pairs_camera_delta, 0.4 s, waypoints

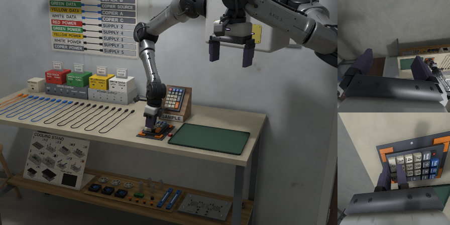R -87 56 1957, -18 90 41, 35 -32 88, 18. L 172 -149 1146, -1 94 35, -79 -22 58, 94. Base. Camera 800, 1 -94 -35

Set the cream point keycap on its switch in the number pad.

R: position x=+2 y=+2 z=-1 rotation rx=+0.0 ry=-0.2 rz=-0.1 grip=-4 | L: position x=+0 y=+0 z=+0 | base forward=+0 left=+0 turn_left=+0.0
